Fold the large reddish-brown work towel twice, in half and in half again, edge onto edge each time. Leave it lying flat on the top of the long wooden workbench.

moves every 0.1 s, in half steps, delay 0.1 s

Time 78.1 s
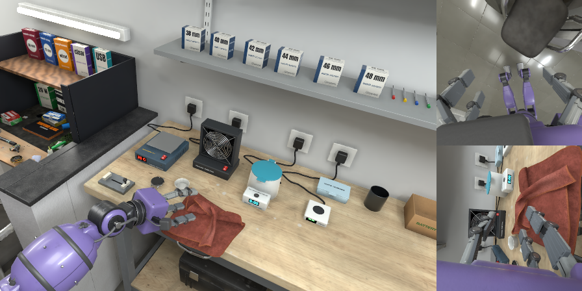C535 R491660405566535566475594475059e393654305 L232660412500600500594499533128e161637388

R499498502
hold
hold
hold
hold
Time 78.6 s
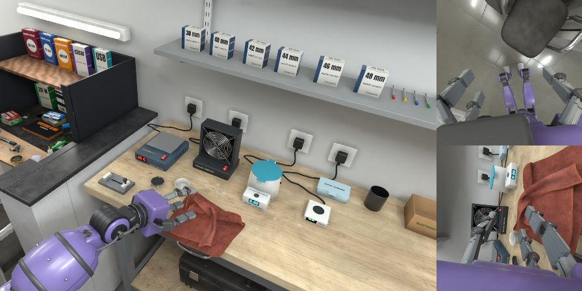C535 R491660405565534568476594475056e393655305 L232660412500600500594500533128e161637388

R507522504505502503494
R514542508512502507488
R517544510515502506500
R516536512515504506485
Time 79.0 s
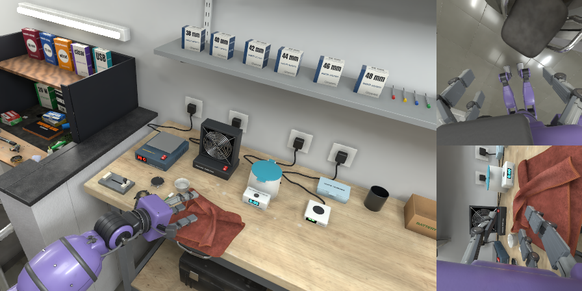C535 R494667406564532570473595482045e393662307 L232660412500600500594500533128e160637388

R515522513510504506500
R516514516507502504500
R518508517
R516506516
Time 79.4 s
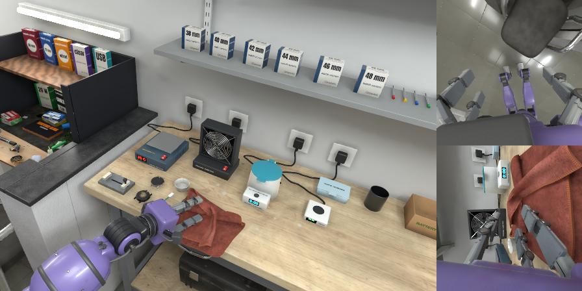C535 R498670410565529570469595489040e395666312 L232660412500600500594499533128e160637388

R515502518
R516500516
R515498518
R515496515
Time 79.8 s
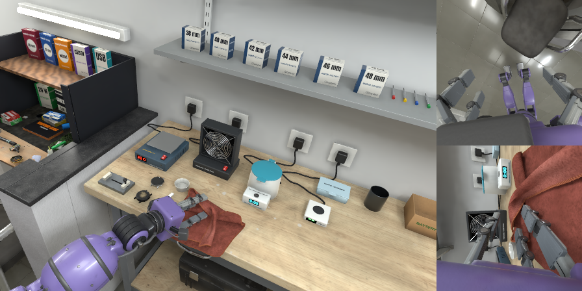C535 R501671414565529571469595489040e397666318 L232660412500600500594499533128e160637388

R509496509
hold
hold
hold
R497498505501500507500
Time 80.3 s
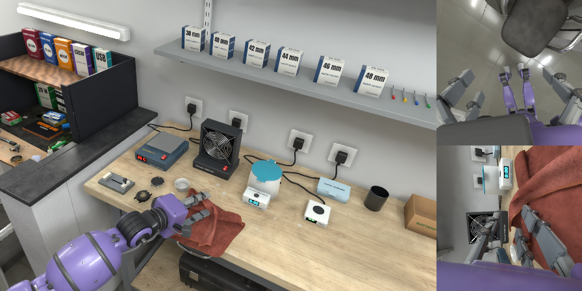C535 R502670415565529570470595489040e397666320 L232660412500600500594500533128e161637388

R494496510502500513500
R495496513501498510500
R500500512501496507500
R509500512
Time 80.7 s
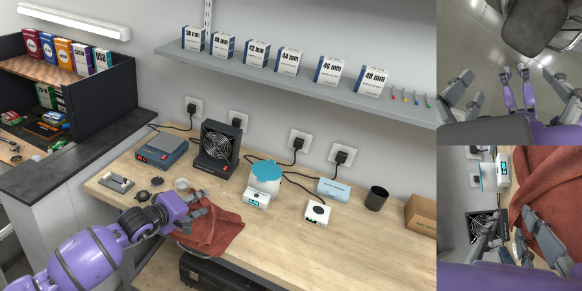C535 R501669417562533571463592489040e397665322 L232660412500600500594500533128e161637388

R514500512499498502500
R509500508499498502500
hold
hold
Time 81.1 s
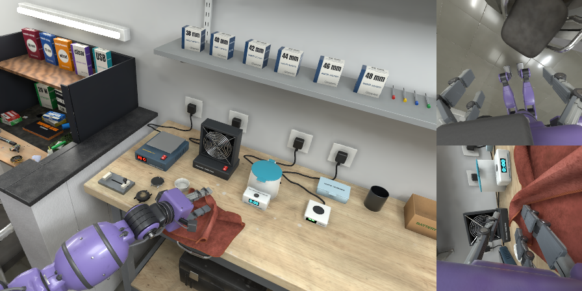C535 R503669419560534572461591488040e398665327 L232660412500600500594500533128e161637388

hold
hold
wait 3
R493494492496504503500
R489490482492510507500
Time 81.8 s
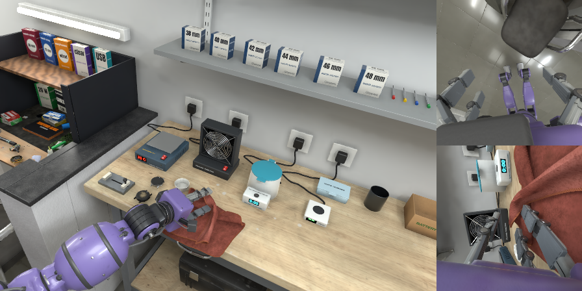C535 R503669419560535572461591488040e398663326 L232660412500600500594500533128e161637388

R501484473488516509500
R519482470484518512500
R527490472484518512500
R531500474485516510500
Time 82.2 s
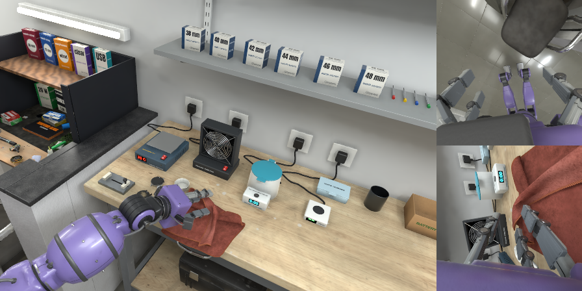C535 R505666413565546560453587484040e398652327 L232660412500600500594500533128e161637388

R526506478487514507500
R516508484490510506500
R507514488
R502520492
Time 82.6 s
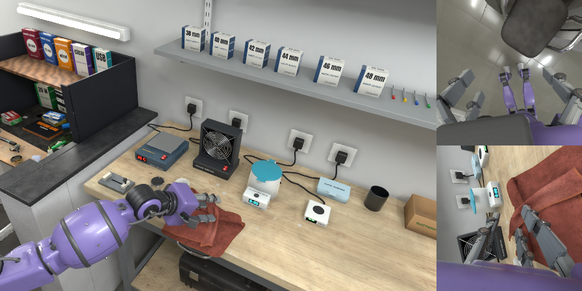C535 R509667409567554551447583482040e398649332 L232660412500600500594500533128e161637388

R498514492500502500500
R493504487
R493498484e495490476
R493498484
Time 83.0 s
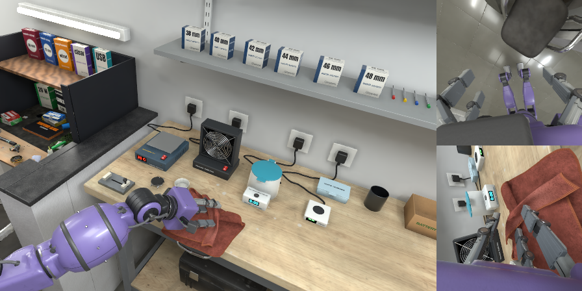C535 R509670406568555549446583482040e398649328 L232660412500600500594500533128e161637388

R492500486
R493500487
R497500494
hold
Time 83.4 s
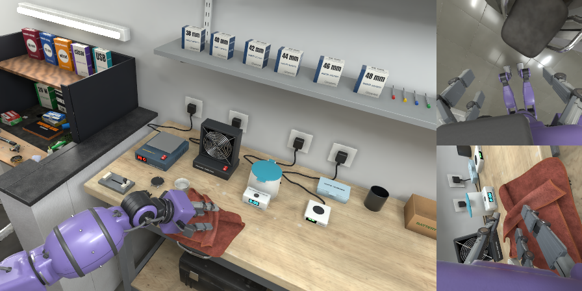C535 R507670403568555549446583482040e397648324 L232660412500600500594500533128e161637388

hold
hold
R499488502500506500500
R499476506500514500505
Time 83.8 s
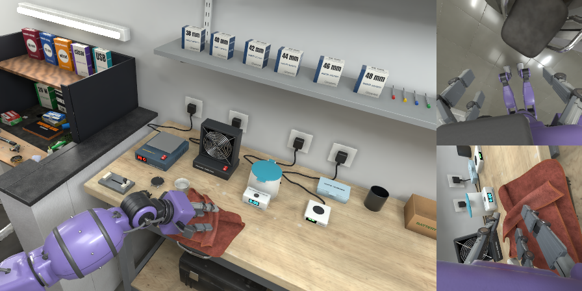C535 R507669403568555548446582483040e397647325 L232660412500600500594500533128e161637388

R495480513498522499500
R492494518498528499509e497468521
R487500527498530499500e501484531
R485500531497532498503e503494540
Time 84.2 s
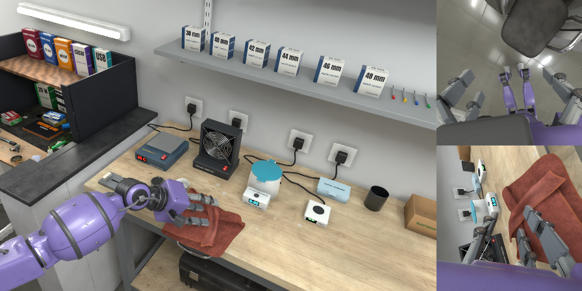C535 R506666407577555533444583493049e397641329 L232660412500600500594500533128e161637388

R488498530497530498500e505502549
R491500525497528498500e504508550
R496512516497524498500e501506547
R501522510496518500503e500504541
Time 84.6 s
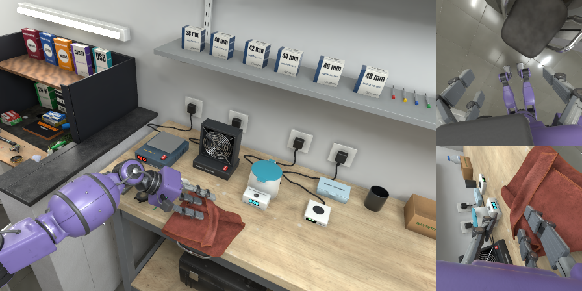C535 R503666412582554517445583502053e397641337 L232660412500600500594500533128e161637388

R512514502497510501500
R522504498500506500500
R525500496503504499500
R524500498504502500500
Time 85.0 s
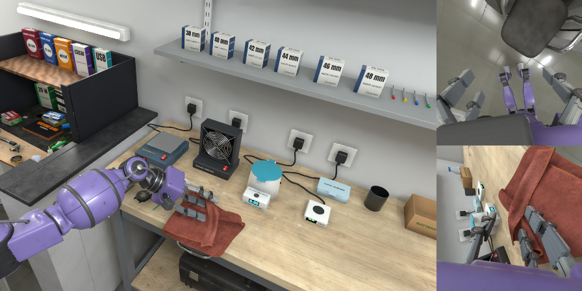C535 R508669412583554510445583506056e397643346 L232660412500600500594499533128e160637388

R524500495504502500500
R525500493502504501500
R525498493504504500500
R524498495
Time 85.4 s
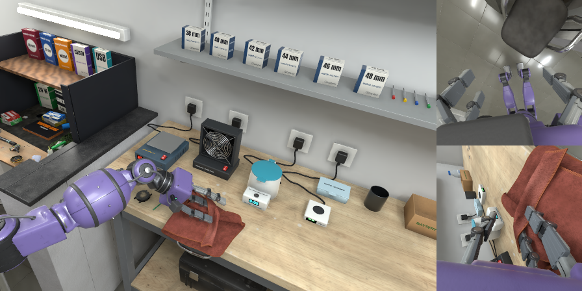C535 R513669411583555509445583510056e397644352 L232660412500600500594499533128e161637388

R523498492504502500500
R520498493504504500500
R513500493
R505500498
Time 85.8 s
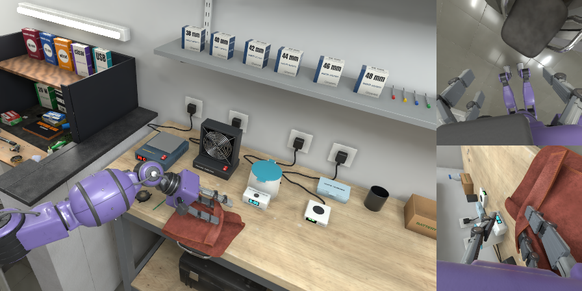C535 R517669410583555509445582513056e396646357 L232660412500600500594499533128e161637388

hold
hold
hold
hold
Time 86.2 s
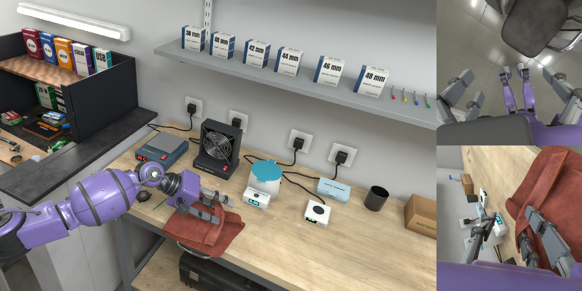C535 R517669410583554509445582513056e396646358 L232660412500600500594500533128e161637388

hold
R497494501502508497500
R493488501502516492500
R490490501502524492500
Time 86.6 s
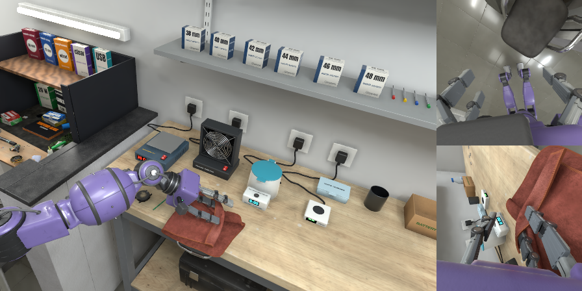C535 R517667410585552505448584517056e396645358 L232660412500600500594500533128e161637388

R490496501504528493500
R490500501505530491500
R490502501505530491500
R490500501509530491500
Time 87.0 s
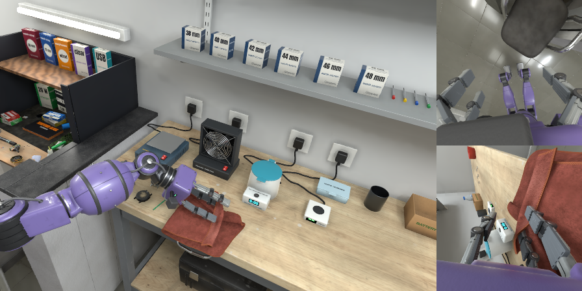C535 R515667410588547487459586530056e393645367 L232660412500600500594500533128e161637388

R488500500512528491500
R488502498515524490500
R489506499517522491500
R494504499510514494500
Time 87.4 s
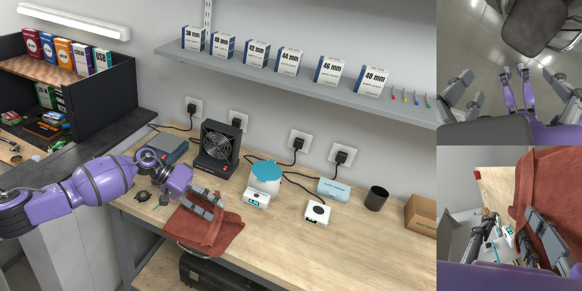C535 R512668409587542475473584547056e391648375 L232660412500600501594499533128e160637388

hold
R499500497
hold
hold
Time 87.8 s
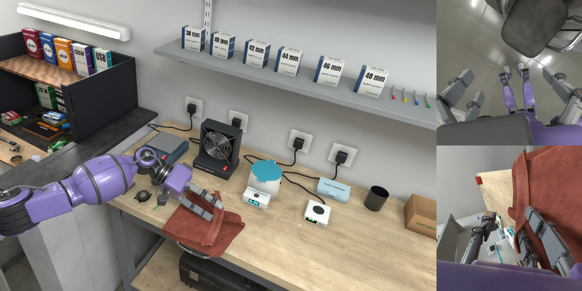C535 R512668410587542474474584548056e391648376 L232660412500600500594500533128e160637388

hold
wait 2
R502498505514502496500
R501494510526504494500
R500492512529506493500
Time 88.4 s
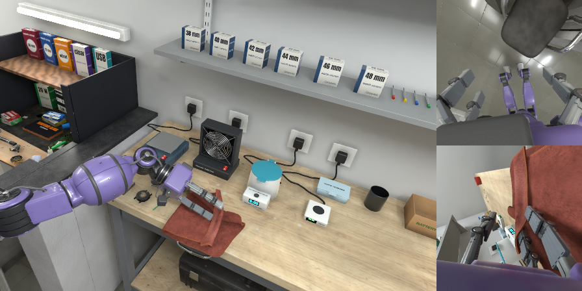C535 R512667411588542477477579557056e391647374 L232660412500600500594500533128e161637388

R500492512527508492500
R500496509516506495500
R500500504505502498500
hold
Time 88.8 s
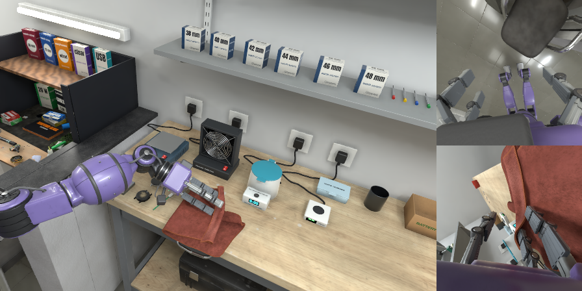C535 R512666413588542478482572567056e391647374 L232660412500600500594500533128e161637388

hold
hold
hold
hold
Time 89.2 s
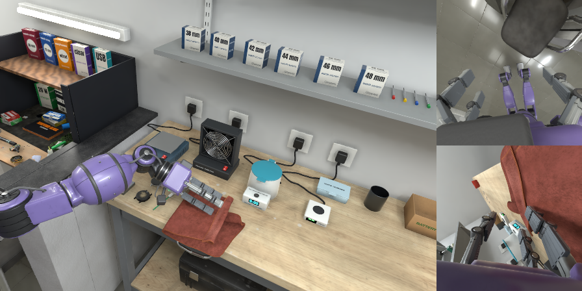C535 R512666413588542479482572567056e391647374 L232660412500600500594500533128e161637388

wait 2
R489498496491492504500
R478494490479484509497
R477488485475484509500
R477492487475484509500
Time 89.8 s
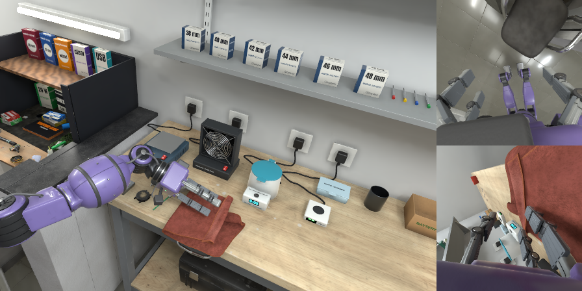C535 R508665411588544481473578556056e394643363 L232660412500600500594500533128e161637388

R480496491475482511500
R484498488475482511500
R486500483475482509500
R488504480475482507500e507498456
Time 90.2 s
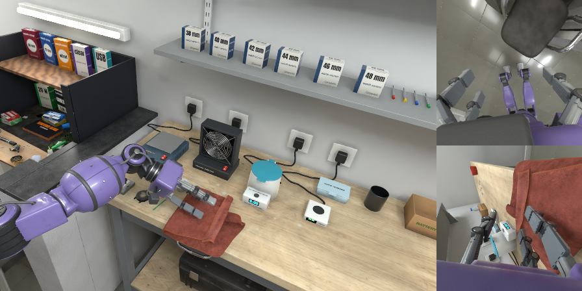C535 R504664408587547484461585535052e396640354 L232660412500600500594500533128e161637388

R493508475475482507500e507504456
R497510473477482508500e507508458
R498512476477482508500e504506463
R501516482480484507500
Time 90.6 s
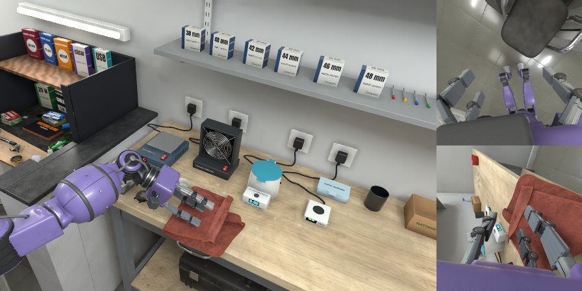C535 R503666403586549488452587513053e397641344 L232660412500600500594500533128e161637388

R506520490488492505497
R510522494496498500496
R519516495499496497500
R526506490499494497500
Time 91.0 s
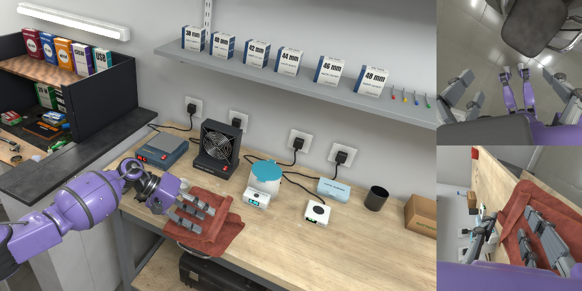C535 R506670401587549489451587506049e398643343 L232660412500600500594499533128e161637388

R531502485499494497500
R531502485500494496496
R530502487501492494500
R530502487501492494500
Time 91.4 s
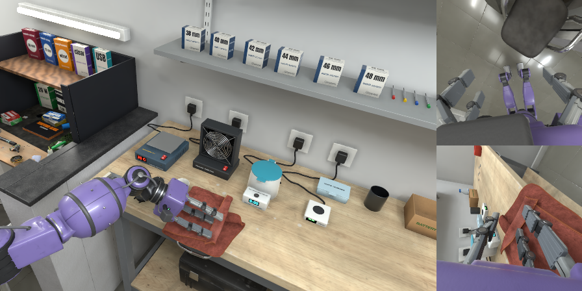C535 R512671398588546494454589503045e398645342 L232660412500600500594499533128e160637388

R531500485501492494500
R530502487499490493496
R534502485498490492500
R534500485499492490500
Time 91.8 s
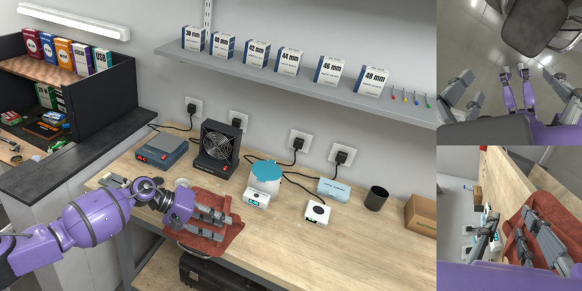C535 R520671395591541500459591500041e398648341 L232660412500600500594499533128e160637388

R526498490501492489500
R516492493502492492503
R505470498500492496500
R499450506499494497506
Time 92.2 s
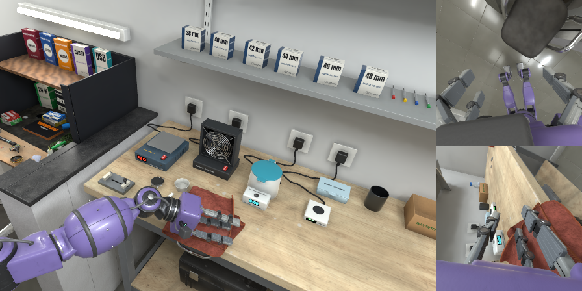C535 R524668393593536505464593498043e398648339 L232660412500600500594500533128e161637388

R491450516499494502500
R487460527500492504500
R480470548500490504500
R472476567499488506504
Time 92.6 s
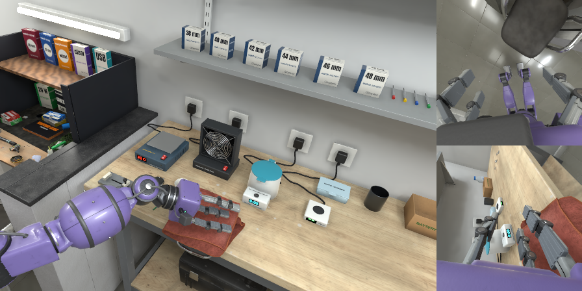C535 R521659399592538511462592495047e398643341 L232660412500600500594500533128e161637388

R469484572498488508500
R468492565501490507500
R463502557501492507500
R464506548499494506500
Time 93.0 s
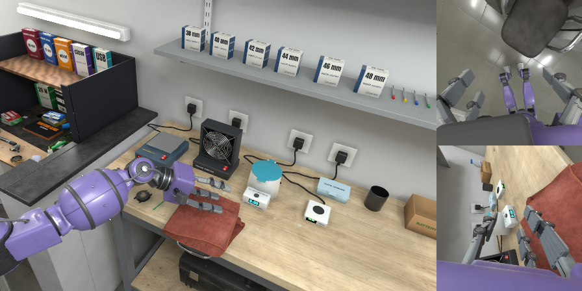C535 R513657414588544518457590492051e397641347 L232660412500600500594500533128e161637388

R475506527498496503500
hold
hold
hold
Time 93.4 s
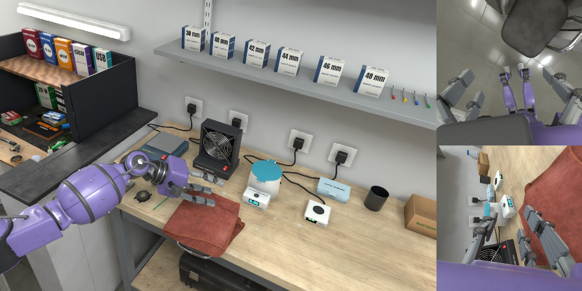C535 R510658418587545519456589490051e397641347 L232660412500600500594500533128e161637388

R493500475501486498500
R483500452503472495503e504506387
R481498436504466493500
R479498440504464493504
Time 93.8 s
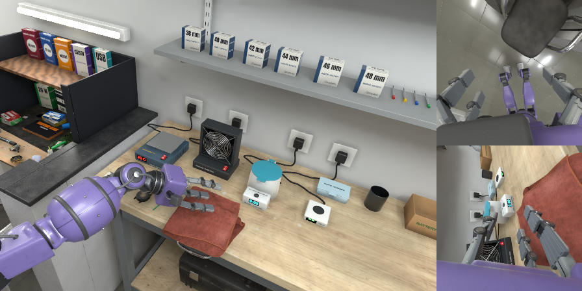C535 R507658409584542534461591484051e397642328 L232660412500600500594500533128e161637388

R478500444503464495500
R478500444503466495500
R477502439506466494500
R476504436508466493500
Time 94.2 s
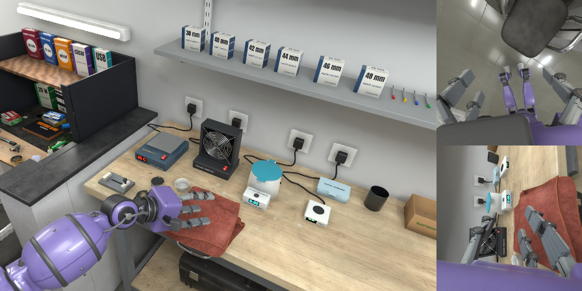C535 R502658396575537555470593478055e393648308 L232660412500600500594500533128e161637388

R476510432509468491500
R474520432509468491500
R476526436509468491500
R480530445510468490500
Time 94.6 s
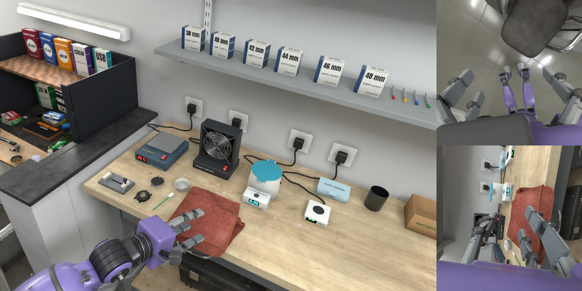C535 R497661383563530572480595478055e389662298 L232660412500600500594500533128e161637388

R487534463512470491500
R492538477514474492500
R495546488514480492500
R498548495514486492500
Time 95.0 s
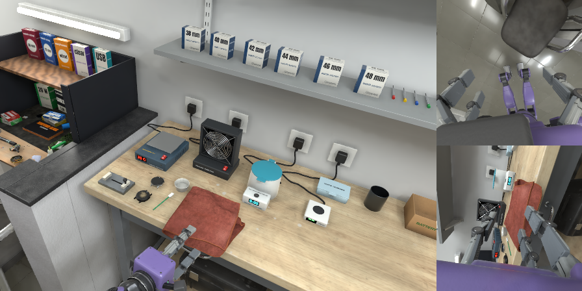C535 R494670375547517587492599485055e387684301 L232660412500600500594499533128e160637388

R499530497510492494500
R500510500
hold
hold
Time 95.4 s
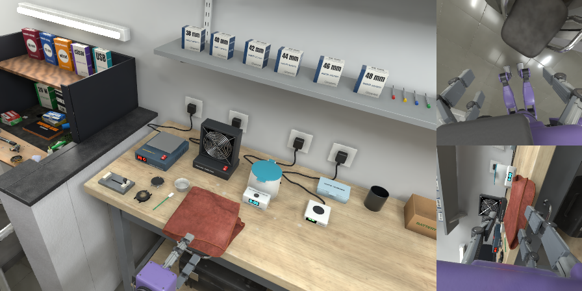C535 R494674375544512589495599490055e387689304 L232660412500600500594499533128e161637388

R503466504493512505500
R504436509486524508496
R501436519485528510500
R506456531490530510494
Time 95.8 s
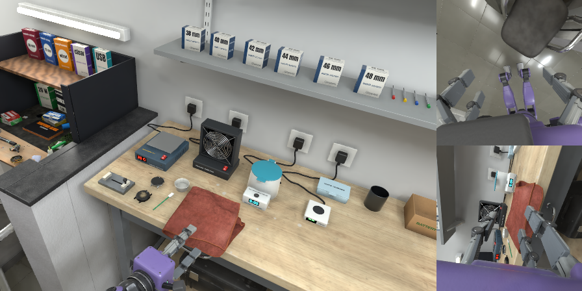C535 R495665377554519582489598484055e387682299 L232660412500600500594500533128e161637388

R515472554495530509500e509406491
R523480577500530509500
R528484589500530509500
R531488593500528509496
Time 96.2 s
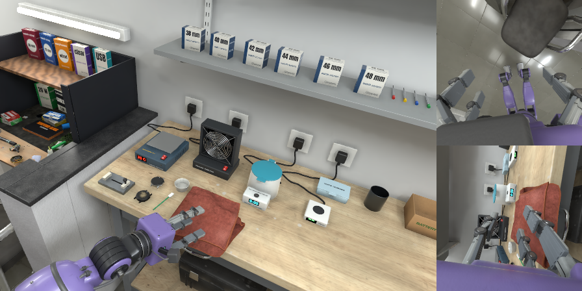C535 R500658393571527565477596484049e391655301 L232660412500600500594500533128e161637388

R533494592500528509500e531450595
R534498590501528507500
R536504591502526505500
R537508589503524504497
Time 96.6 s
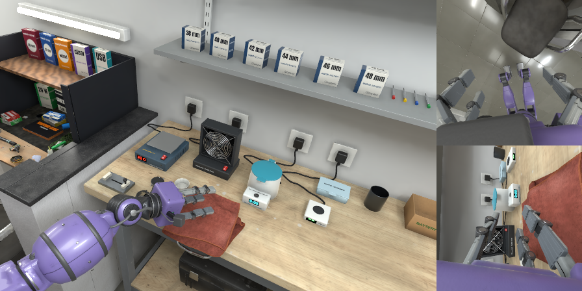C535 R507658413580531551470595490045e397648324 L232660412500600501594499533128e160637388

R536514587502522501500
R535518581502522501500
R529520567503522504500
R522522551503520504500
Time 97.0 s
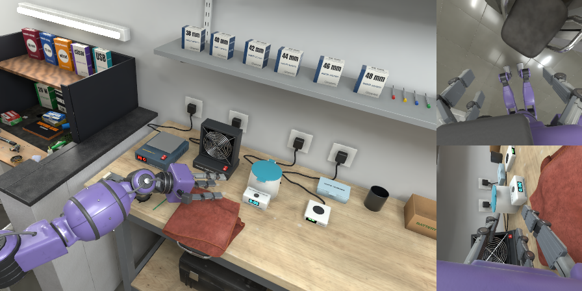C535 R514662431587532538467594496042e398650352 L232660412500600501594499533128e160637388

R517530535502514501500
R512538523500508500500
R508538511
R502532505501504503500
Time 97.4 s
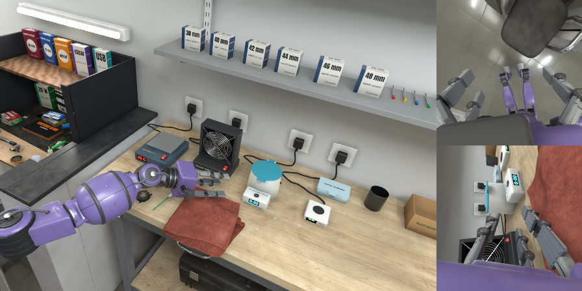C535 R517669437589532532467594498042e395654366 L232660412500600501594499533128e160637388

R500526500
R500520500500500500500
hold
R501504498
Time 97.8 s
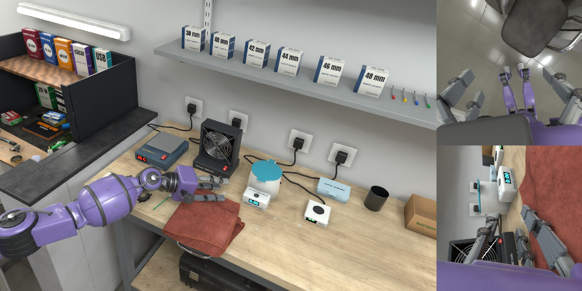C535 R517674437589532532467594499041e395656367 L232660412500600500594499533128e161637388

R506502494499504502500
R509502489500508500500
R510502487500510500500
R510500487500508500500
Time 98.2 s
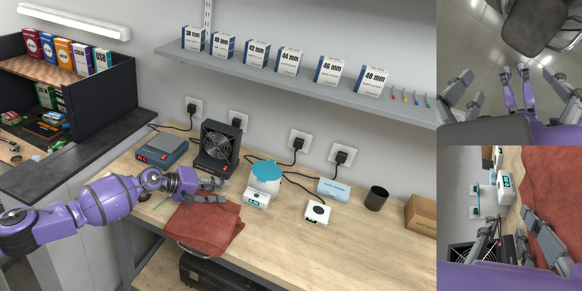C535 R519674435591532527466594500041e394657370 L232660412500600500594500533128e161637388

R504500493500504500500
hold
hold
hold
R505500496500504500500
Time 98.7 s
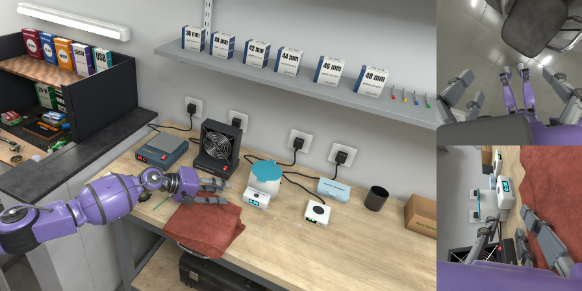C535 R519674434591532525466594501041e394657370 L232660412500600500594500533128e161637388

R507500492500506500500
R505500491500506500500
R506502490500508500500
R506502490501508498500
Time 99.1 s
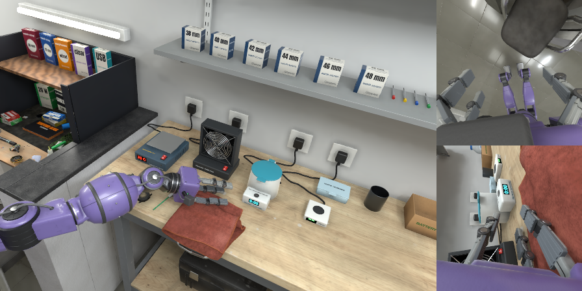C535 R520674432592532522467594502041e392657375 L232660412500600500594500533128e161637388

R505500491501506498500
R504500493
hold
R500490500
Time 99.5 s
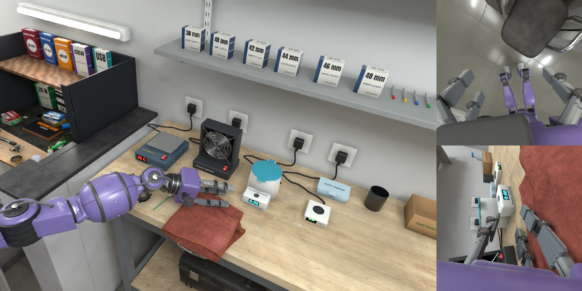C535 R521674431593531519468594504041e392658376 L232660412500600500594500533128e161637388

R497480498
R490468497499496502500
R485458489497492501503e522470432
R479452484495488502500e521470413
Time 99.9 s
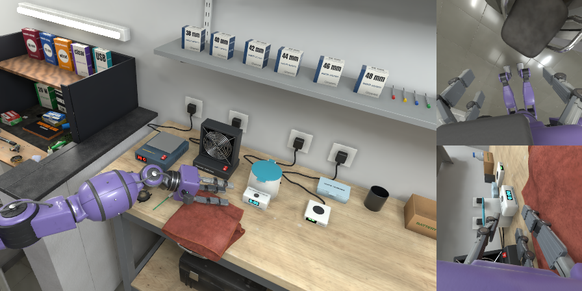C535 R520668430592532520467594502042e394653367 L232660412500600500594500533128e161637388

R474450476495484502507e521472406
R473460466493478505500
R476472457490474510507
R481480448489472512500
